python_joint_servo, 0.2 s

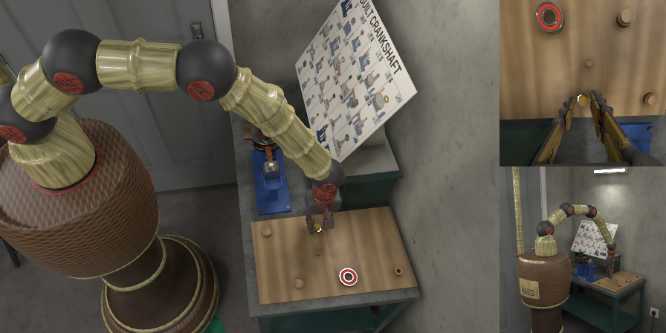R joints 27 54 31 64 0 32 -100, 624 -295 43, -1 0 -100, -96 29 1, 32. Torso joints 375. Base. Camera 302 -709 1096, 17 55 -82, 92 -39 -7
arm.servo_j([0.463, 0.948, 0.535, 1.110, 0.003, 0.550, -1.742])
arm.gripper.move(0.032)
torso.move(0.375)
base.move(0.000, 0.000, 0.000)

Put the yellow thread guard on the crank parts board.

arm.servo_j([0.464, 0.948, 0.534, 1.110, 0.004, 0.552, -1.744])
arm.gripper.move(0.015)
